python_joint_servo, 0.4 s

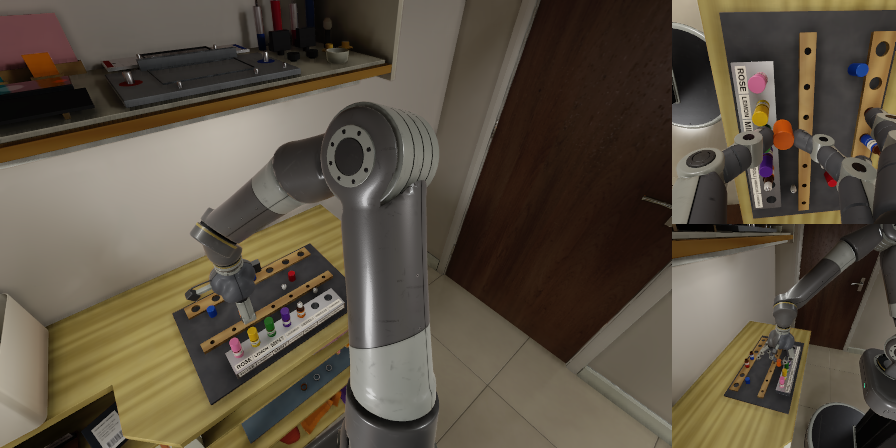R joints 38 27 52 119 -45 51 21, 530 51 165, 7 0 -100, 100 -1 7, 18, tips 0 -22 175, 30 95 176, 0 19 178, -30 95 176. Torso joints 762. Base. Camera 10 110 841, 64 -42 -64, -56 -83 0
arm.servo_j([0.660, 0.469, 0.905, 2.081, -0.792, 0.887, 0.367])
arm.gripper.move(0.018)
arm.move_thumb(0.000, -0.022, 0.175)
arm.move_index(0.030, 0.095, 0.176)
arm.move_middle(0.000, 0.019, 0.178)
arm.move_ring(-0.030, 0.095, 0.176)
torso.move(0.762)
base.move(0.000, 0.000, 0.000)

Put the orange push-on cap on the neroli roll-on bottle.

arm.servo_j([0.939, 0.453, 0.914, 2.120, -0.751, 0.856, 0.029])
arm.gripper.move(0.003)
arm.move_thumb(0.000, -0.014, 0.172)
arm.move_middle(0.000, 0.005, 0.172)
arm.move_ring(-0.030, 0.094, 0.176)
